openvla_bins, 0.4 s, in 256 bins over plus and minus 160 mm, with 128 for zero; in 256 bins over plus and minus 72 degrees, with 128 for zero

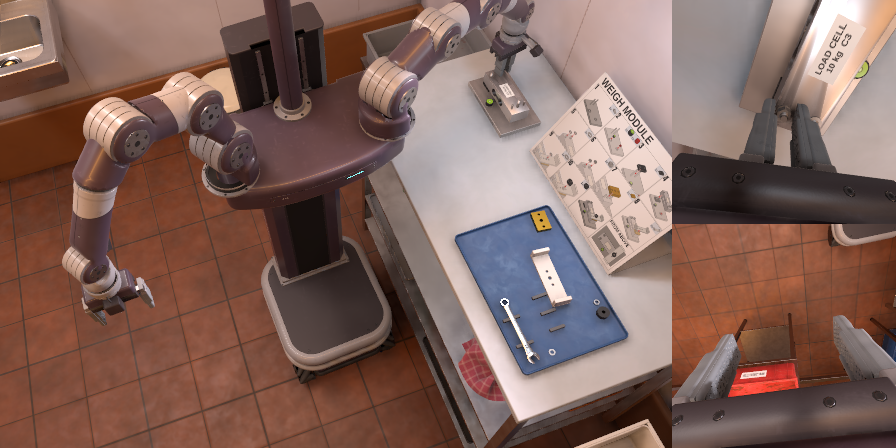R -451 182 1363, 4 50 87, 93 -34 15, 94. L 492 -458 1874, 3 51 86, -85 46 -24, 19. Base. Camera 1496, -4 -50 -87

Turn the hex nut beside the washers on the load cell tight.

128 128 128 128 128 128 255 128 129 128 124 86 57 51 128 128 128
